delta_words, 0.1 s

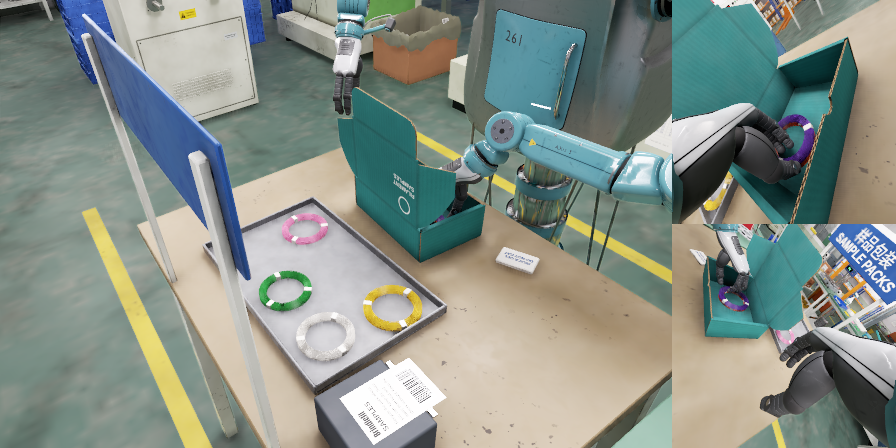R 2 494 1102, 0 100 0, -31 0 -95, 61, tips 15 9 124, 21 85 125, 4 84 125. L 168 617 814, -1 100 1, 99 1 -14, 22, tips 14 -26 124, 21 -61 126, 4 -64 125. Base. Camera 657, -4 61 79, 100 6 0

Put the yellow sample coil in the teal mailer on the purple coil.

R open 1t500500500i500500500m500500500 L right 4 up 39 near 2 tipaway 1 tipright 1 open 23t501510500i500485500m500488500 B500500500
